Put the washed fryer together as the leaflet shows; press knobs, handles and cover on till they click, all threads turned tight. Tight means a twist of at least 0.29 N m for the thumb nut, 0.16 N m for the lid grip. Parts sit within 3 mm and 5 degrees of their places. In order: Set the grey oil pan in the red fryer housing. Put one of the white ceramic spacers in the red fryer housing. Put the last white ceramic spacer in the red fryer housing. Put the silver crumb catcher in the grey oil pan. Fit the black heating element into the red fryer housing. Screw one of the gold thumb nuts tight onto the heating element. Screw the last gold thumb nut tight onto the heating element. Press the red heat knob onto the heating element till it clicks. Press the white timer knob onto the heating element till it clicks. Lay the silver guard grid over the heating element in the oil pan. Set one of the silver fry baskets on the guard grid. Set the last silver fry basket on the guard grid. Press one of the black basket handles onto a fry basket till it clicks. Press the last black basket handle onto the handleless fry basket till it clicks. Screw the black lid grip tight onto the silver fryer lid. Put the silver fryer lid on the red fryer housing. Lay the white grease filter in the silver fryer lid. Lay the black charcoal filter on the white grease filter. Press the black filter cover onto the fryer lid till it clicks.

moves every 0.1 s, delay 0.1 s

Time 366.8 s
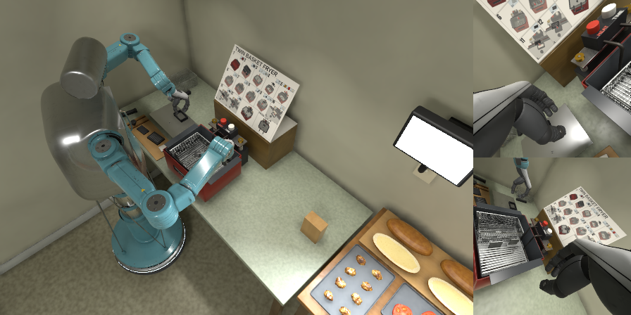C552 R490749447500600500524500597018t516530625i522563625m504563625e444705366 L428778551485598485427479435030t515476624i521431626m505430625e371714597

hold
hold
R500503501e501507500 L500504500e499511500
R500510501e501516500 L500510500e498526501
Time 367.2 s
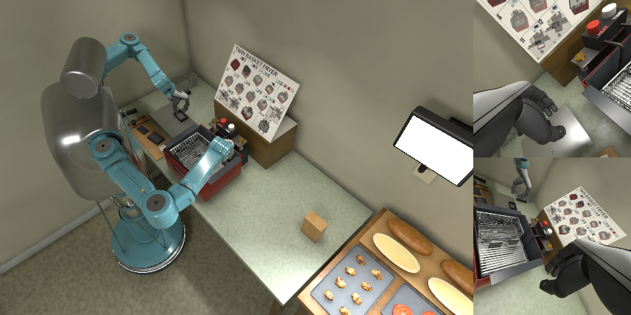C552 R490749447500600500524500597018t516530625i522563625m504563625e444705366 L428778551485598485427479435030t515476624i521431626m505430625e371714598

R501518500e502524500 L500517500e497537501
R501522500e502528500 L500522500e498541501
R500526500e502530500 L500527501e498544500
R500526500e502529500 L500527500e499542500
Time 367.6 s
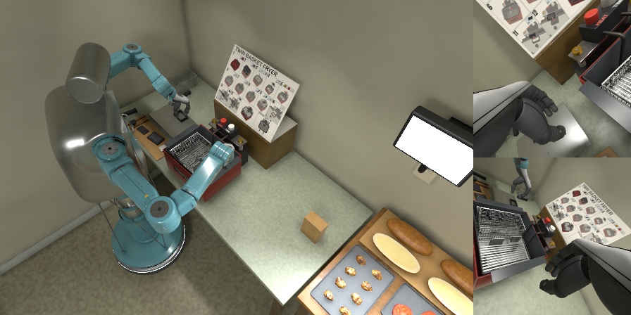C552 R490757447500600500524500597018t516530625i522563625m504563625e445714367 L428786551485598485427479435030t515476624i521431626m505430625e370727598

R500523500e502526500 L500523500e501536500
R500522500e502525500 L501522500e501534500
R500521500e502524500 L500521500500500501500e501533500
R500520500500500501500e502523500 L500520500e502531500
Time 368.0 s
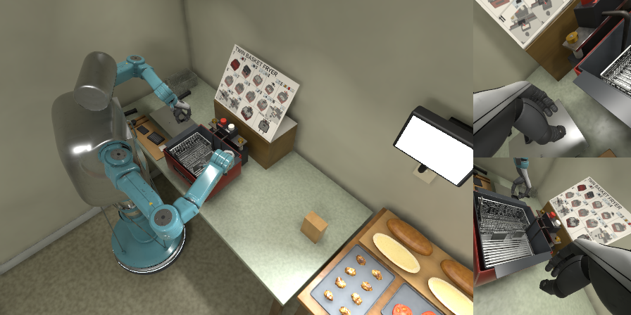C552 R490768447500600500524500597018t516530625i522563625m504563625e445726366 L428796551485598485427479435030t515476624i521431626m505430625e370744598

R500520500e502523500 L500520500e502531500
R500521500e502523500 L500521500e501532500
R500520500e501521499 L500520500e501531500
R500518500e501520499 L500519499e502530500
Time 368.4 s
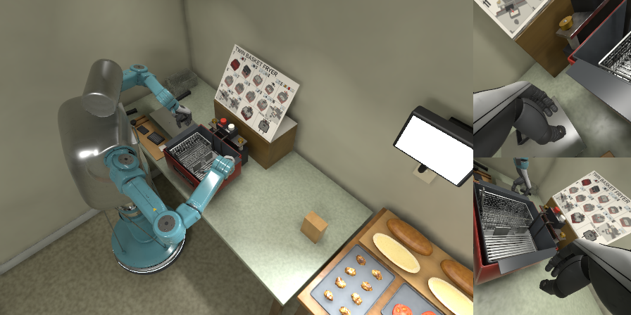C552 R490776447499600500524500597018t516530625i522563625m504563625e446736366 L428805551484598485427478435030t515476624i521431626m505430625e370757598

R500519500e501521499 L500519500e502531500
R500520500e501522499 L500520500e501534499
R500518500e501521499 L500518500e501535498
R499513500500500499500e501519499 L500513500500500499500e503533498
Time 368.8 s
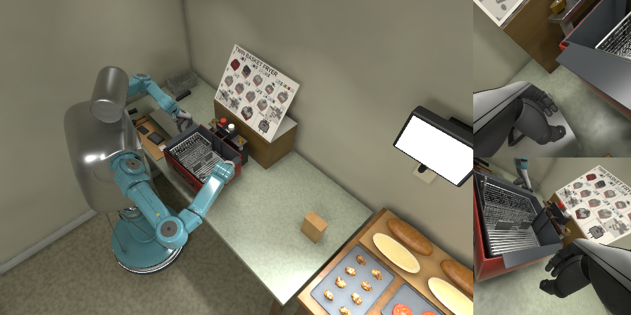C552 R490785447499600500524500597018t516530625i522563625m504563625e446745366 L428813551484598485427478435030t515476624i521431626m505430625e371771598

R499507500e500514499 L500507499e503527497
Re500507500 Le501515496
hold
hold
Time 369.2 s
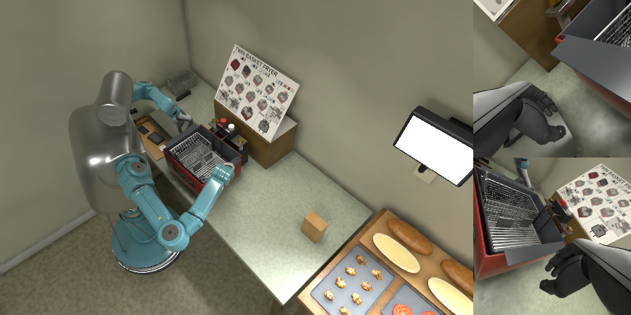C552 R490787447500600500524500597018t516530625i522563625m504563625e447751366 L428815551485598485427479435030t515476624i521431626m505430625e372782596

R500501500
hold
L498498504500498500500
L496495512500496500500e494488509
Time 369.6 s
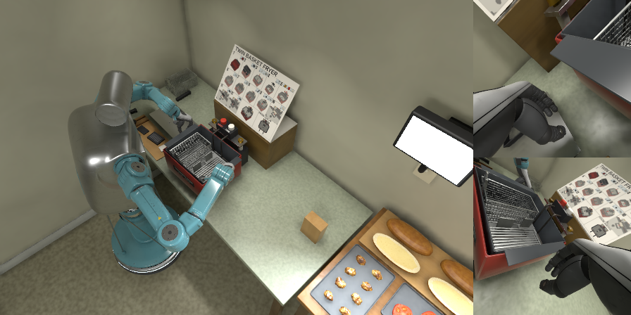C552 R490787447500600500524500597018t516530625i522563625m504563625e447750366 L428816551485598485427479435030t515476624i521431626m505430625e371782596

L494490523500492500500e489474517
L492483536500487501500e481468520
L489480544499484501500e473472517
L488481548499482501500e468478514
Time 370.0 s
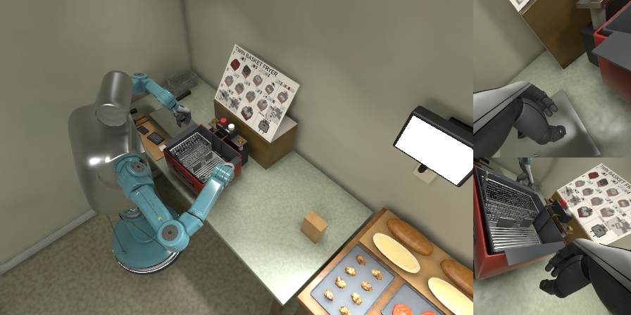C552 R490787447500600500524500597018t516530625i522563625m504563625e447751366 L425810562487598483437479425030t515476624i521431626m505430625e367773602

L488485550500481501500
L488488552500481500500
L487492552500481500500
L486493553500481501500
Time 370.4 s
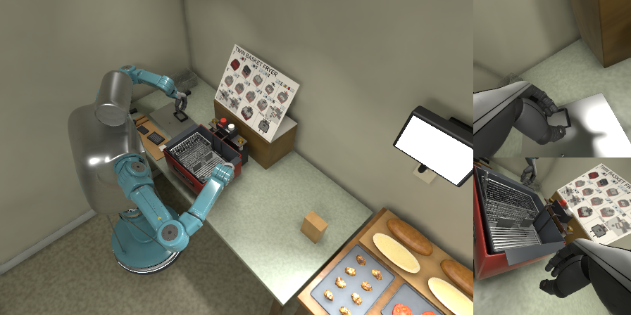C552 R490787447500600500524500597018t516530625i522563625m504563625e447750366 L420804584492597479460477411030t515476624i521431626m505430625e353764607

L487494553500481501500
L487494552500481500500
L486493552500481500500
L486493552500480500500
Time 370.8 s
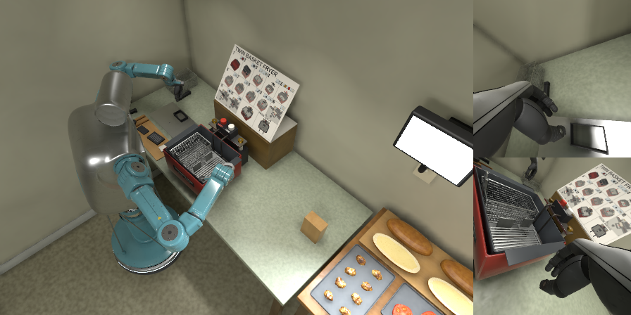C552 R490787447500600500524500597018t516530625i522563625m504563625e447750365 L415801606497597476486476404030t515476624i521431626m505430625e343759608

L487494552500480500500
L487494552500481500500
L487493552500481500500
L487493552500481500500e507495502
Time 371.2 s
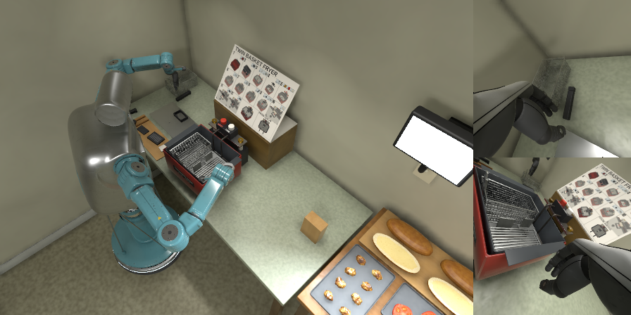C552 R490787447500600500524500597018t516530625i522563625m504563625e447750366 L410798628504597476514475404030t515476624i521431626m505430625e339756608

L487494552500481501500
L487495552500481501500
L487499551500481500500
L488504552501480500500
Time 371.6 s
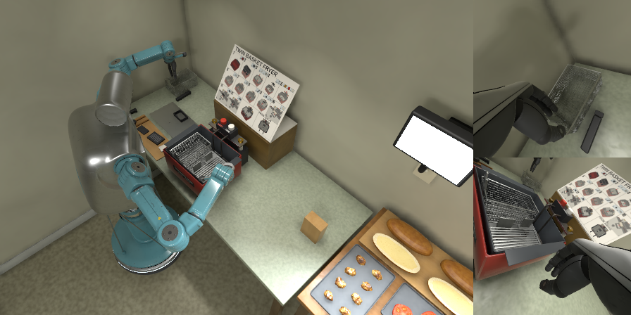C552 R490787447500600500524500597018t516530625i522563625m504563625e447751366 L404796650511597476541474413030t515476624i521431626m505430625e343756609

L489508549501482500500
L490509544500484500500
L491509538501486500500
L494506523502491501500
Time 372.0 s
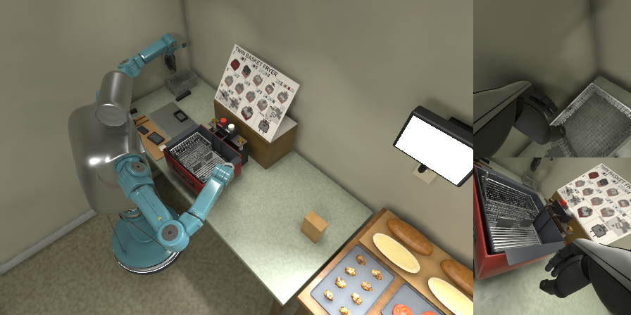C552 R490787447500600500524500597018t516530625i522563625m504563625e447751366 L401799669517596478561472426028t515476624i521431626m504435624e356756608

L491504516
Lm500492502
Lm500489502
L489502511m501487502
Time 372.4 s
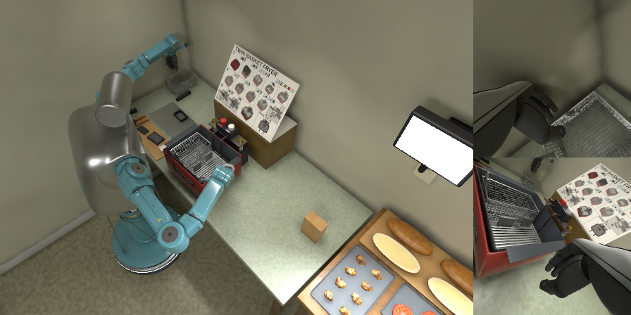C552 R490787446500600500524500597018t516530625i522563625m504563625e447751365 L402800672517597484567477430026t515476624i521431626m504439624e362755607

L486502513495504498500m501485502
L483505516494505497500m501484502
L481512519494506497500m502482502
L498504504499500500500t500499500i500501500
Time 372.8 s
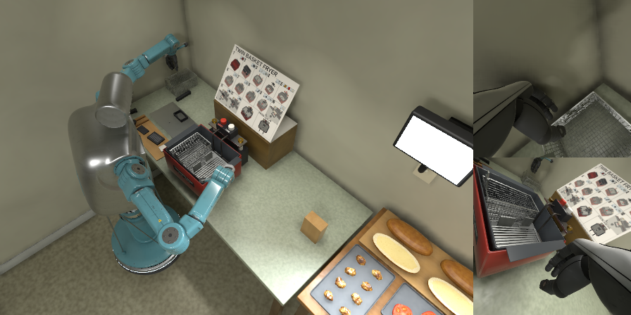C552 R490788445500600501524499597018t516530625i522563625m504563625e447751365 L402800672517597485566477429026t515476624i521431626m503438624e362755607

L497502503m502481502
Lm502482502
Lm502483502
Lm501483501
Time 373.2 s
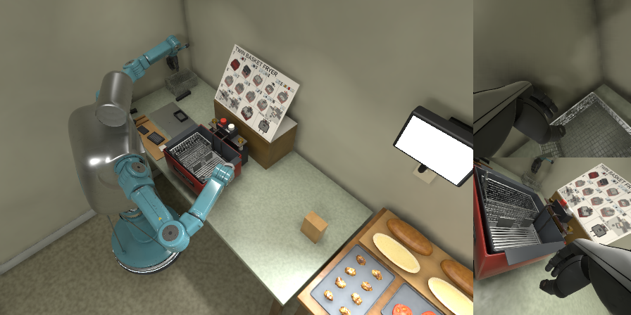C552 R490787447500600500524500597018t516530625i522563625m504563625e447751366 L403801672516598486568478430027t515475624i521432626m505433625e362756608

L493498504t500501501i500499500m501482501
L494495500t500501500m501482500
L495487493
L497478483
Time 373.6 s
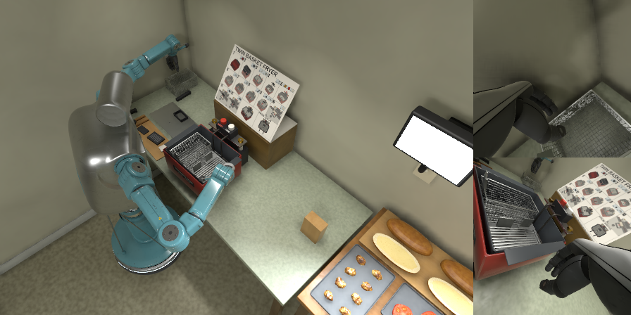C552 R490787447500600500524500597018t516530625i522563625m504563625e447751366 L403800670517597484567476430032t515476624i521431626m506427626e361756608

L500474474m500491500
L505474467m499499500
L507476463m498511500e486495502
L508478461m499514500e486486502
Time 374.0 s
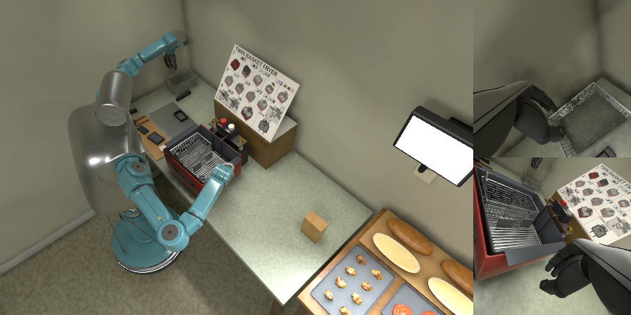C552 R490787448500600500524500597018t516530625i522563625m504563625e447751366 L403789659517597484567477430037t515476624i521431626m505417626e354755609

L506484469e490483502
L503493484m500506499e495489501
L501499495
hold
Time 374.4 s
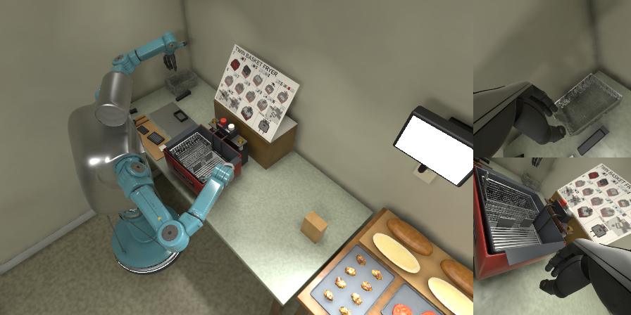C552 R490787447500600500524500597018t516530625i522563625m504563625e447751366 L405784650517597484567477430030t515476624i521431626m504430625e350750609

hold
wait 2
L501500499
L501500499
hold
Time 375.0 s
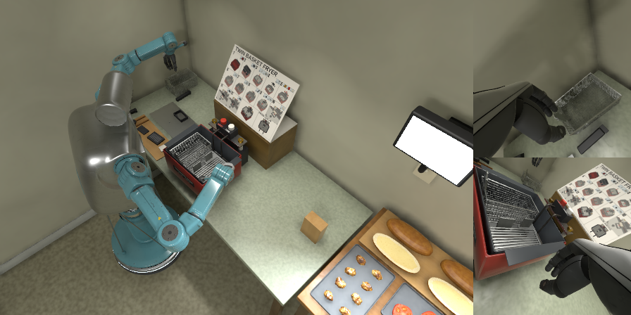C552 R490787447500600500524500597018t516530625i522563625m504563625e447751366 L405784649517597483567476430030t515476624i521431626m504431625e350750609

hold
B500500498
B500500489
B500500473
B500500456
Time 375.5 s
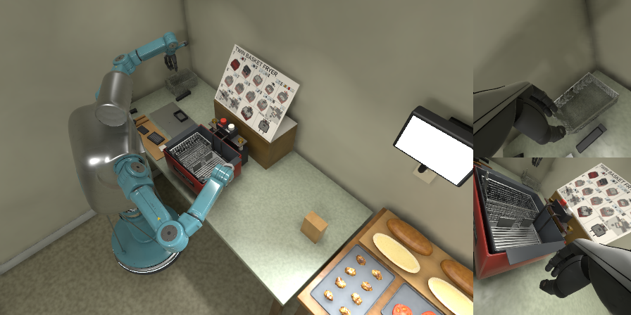C552 R489787446500600500525500597018t516530625i522563625m504563625e445751364 L407784649517597483566476429030t515476624i521431626m504431625e352750609

B500501444
B499501440
B499501443
B500500453
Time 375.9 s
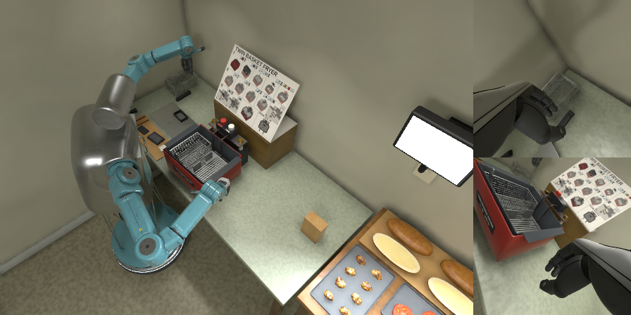C552 R484787425500600500540500592018t516530625i522563625m504563625e427751352 L434784638514597481554476419030t515476624i521431626m504431625e373750608

B500500468
B500500487
hold
hold
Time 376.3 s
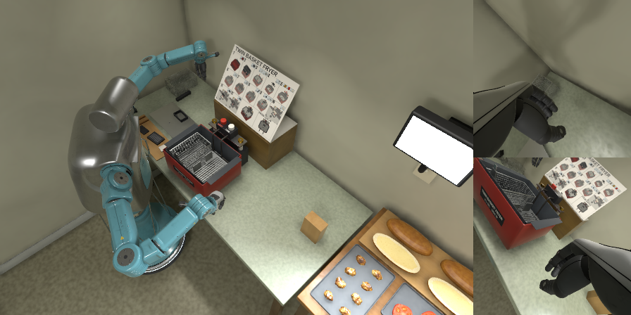C552 R478787412500600500549500587018t516530625i522563625m504563625e415751345 L451784629512597480545477414030t515476624i521431626m504431625e387750606

hold
hold
hold
hold
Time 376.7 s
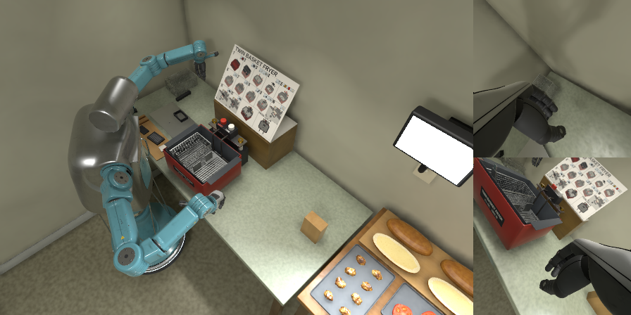C552 R479787413500600500549500587018t516530625i522563625m504563625e415751345 L450784630512597480546476414030t515476624i521431626m504431625e387750606

L498500501500505500500
L496500503500511500500
L493500506500518500500
L491500508500525500500
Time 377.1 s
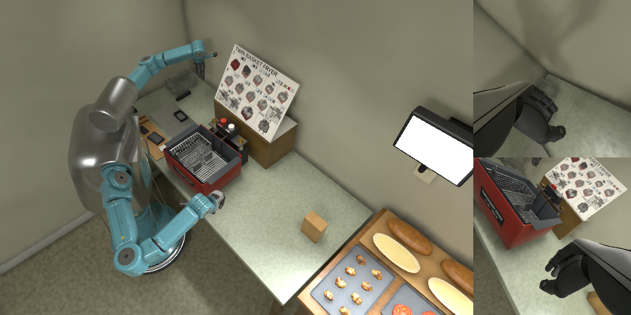C552 R479787413500600500549500587018t516530625i522563625m504563625e415751345 L449784631510597478536476410030t515476624i521431626m504431625e385750607

L489500509500529500500
L489500508499529500500
L490502508499529500500
L490503508500530500500
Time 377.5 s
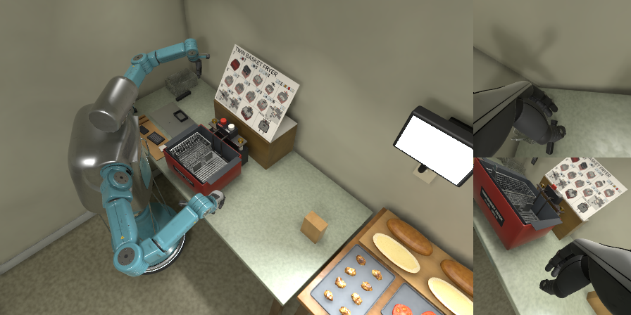C552 R479787413500600500549500587018t516530625i522563625m504563625e415751345 L444784634500597476497476403030t515476624i521431626m504431625e375749609

L489503508500530500500
L489503508500529500500
L490503508500529500500
L490503508500530500500
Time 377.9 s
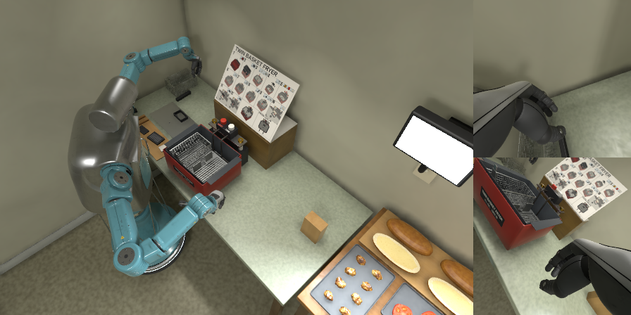C552 R479787413500600500549500587018t516530625i522563625m504563625e415751345 L440786637489597478456476413030t515476624i521431626m504431625e365747609

L489504508499530500500
L489504508499529500500
L489503508500529500500
L489504507501530500500
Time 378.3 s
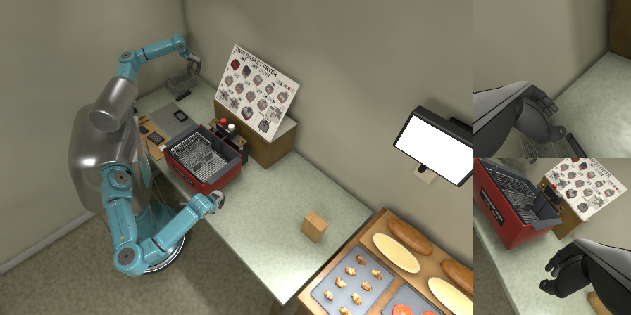C552 R479787413500600500549500587018t516530625i522563625m504563625e415751345 L435787641481597484424475440030t515476624i521431626m504431625e359746609

L488504507500530500500
L488505507500530501500
L489506507500530501500
L489507507500530501500
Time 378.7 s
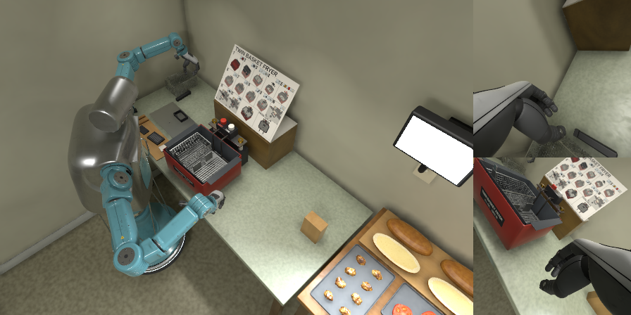C552 R479787413500600500549500587018t516530625i522563625m504563625e415751345 L430789645476597494406475478030t515476624i521431626m504431625e357745609

L489509507500529500500
L489510507501529500500
L488511507501530500500
L488512507500530501500
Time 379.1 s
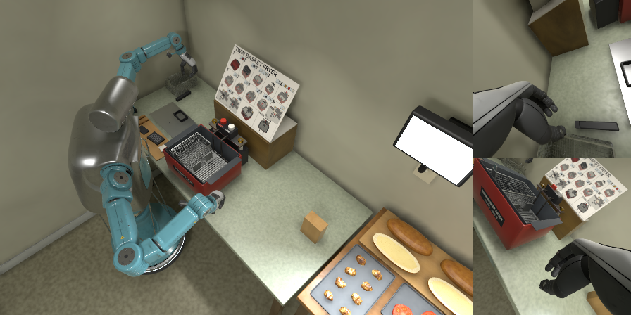C552 R479787413500600500549500587018t516530625i522563625m504563625e415751345 L425793648475597505405475519030t515476624i521431626m504431625e360746609

L488512507500530501500
L488512507501530500500
L488512507501530500500
L488511507500527501500e517502498
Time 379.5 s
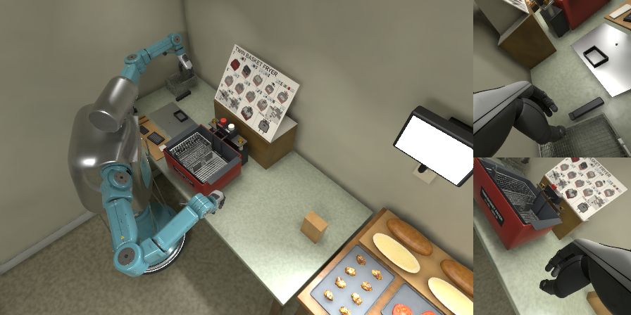C552 R479787413500600500549500587018t516530625i522563625m504563625e415751345 L420798651480597515422475558030t515476624i521431626m504431625e365749609

L493507504500517501500
hold
hold
hold
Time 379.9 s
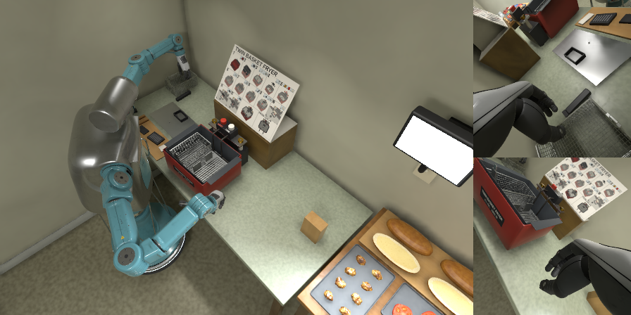C552 R479787413500600500549500587018t516530625i522563625m504563625e415751345 L418800653483597519436474572030t515476624i521431626m504431625e370750609

hold
hold
L500500501
L499500502
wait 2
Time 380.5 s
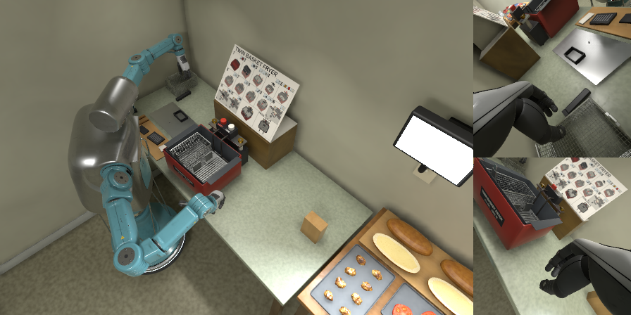C552 R479787413500600500549500587018t516530625i522563625m504563625e415751345 L417800653482597519436474572030t515476624i521431626m504431625e371750609

hold
L501500499500501499500
L502499499
hold
hold
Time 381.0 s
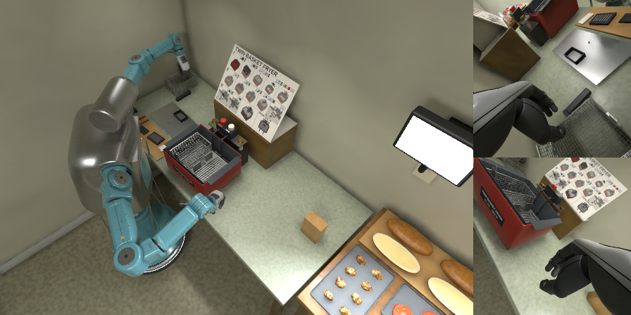C552 R479787413500600500549500587018t516530625i522563625m504563625e415751345 L418800653483597519436475573030t515476624i521431626m504431625e370750609

hold
L500506499
L499513499
L499521499
L500527500
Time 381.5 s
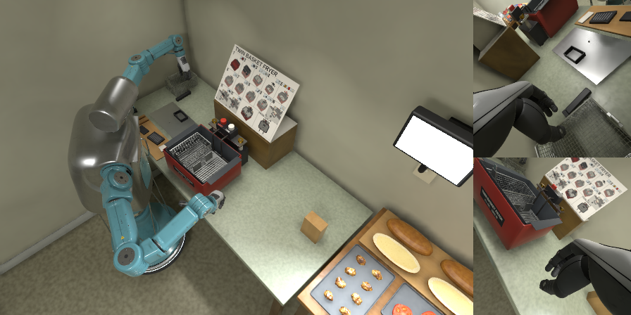C552 R479787413500600500549500587018t516530625i522563625m504563625e415751345 L418803653483597519436475573030t515476624i521431626m504431625e370750609

L500527499
L500522500
L500512500501500500500
hold
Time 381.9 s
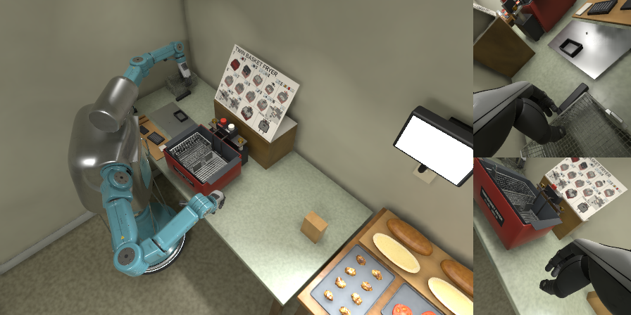C552 R479787413500600500549500587018t516530625i522563625m504563625e415751345 L418813653483597519436474573030t515476624i521431626m504431625e370753609

hold
hold
Lt500499500i500504500m500502500
Lt500496500i500506500m500504500
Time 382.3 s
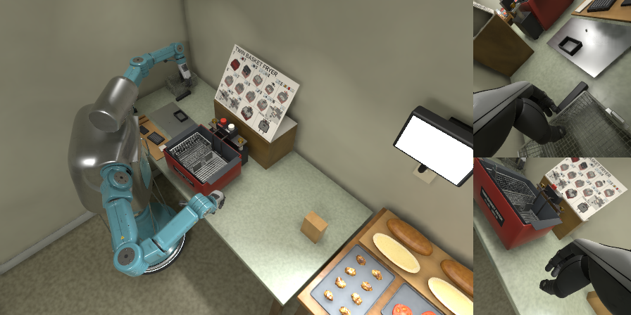C552 R479787413500600500549500587018t516530625i522563625m504563625e415751345 L418814653483597520436474572030t515476624i521431626m504431625e370753609

Lm500504500
Lt500496500i500506500m500504500
Lt500497500i500506500m500505500
Lt500497500i500506500
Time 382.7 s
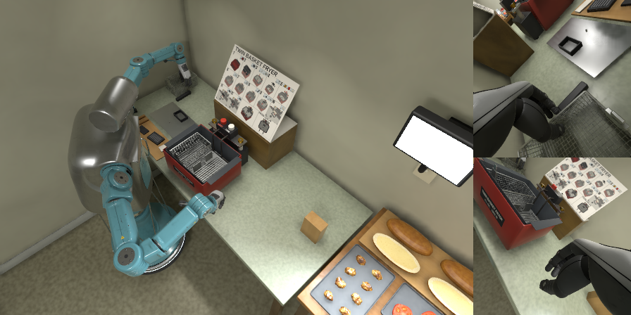C552 R479787413500600500549500587018t516530625i522563625m504563625e415751345 L418814653483597520436474572020t515472624i521438626m504435625e370753609

Lt500496500i500506499m500505500
Lt500496500i500506499m500505500
Lt500496500i500506500m500505500
Lt500496500m500505500
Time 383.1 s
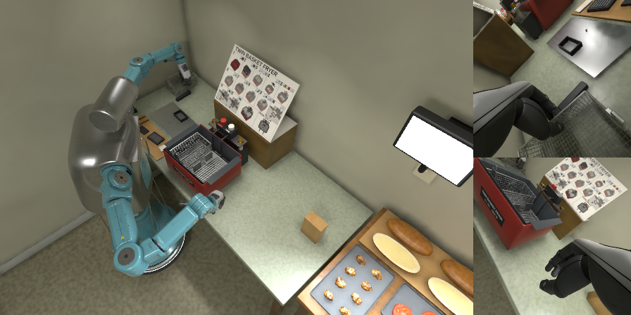C552 R479787413500600500549500587018t516530625i522563625m504563625e415751345 L418814653483597520436474572009t515468624i521445625m504441625e370753609

Lt500496500i500499500m500505500
Lt500496500m500505500
Lt500496500m500505500
Lt500492498i500507498m500502499
